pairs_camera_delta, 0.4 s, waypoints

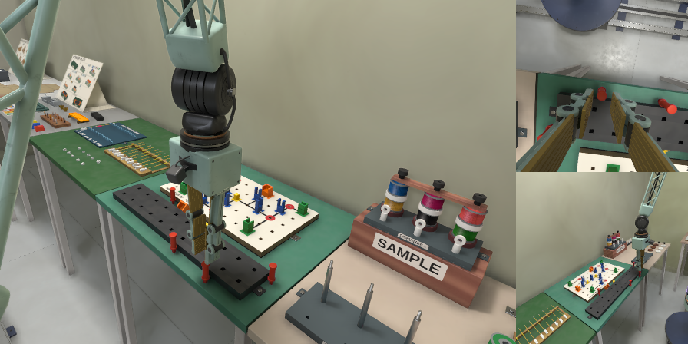R -113 162 690, -7 90 43, -74 -34 59, 31. Base. Camera 530, 7 -90 -43

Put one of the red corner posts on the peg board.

position x=-2 y=+30 z=+15 rotation rx=-0.1 ry=-0.1 rz=+0.2 | base forward=+0 left=+0 turn_left=+0.0
